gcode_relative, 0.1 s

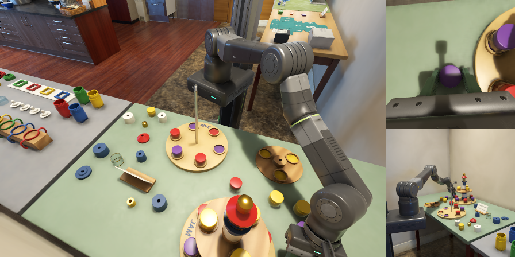R 583 649 31, 39 14 -91, 34 -94 0, 47. Base. Camera 799 498 626, -51 -48 -72, -66 75 -3

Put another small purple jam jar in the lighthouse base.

G91 G1 X0.0 Y0.0 Z0.0 A0.0 B0.0 C0.0 S29.4
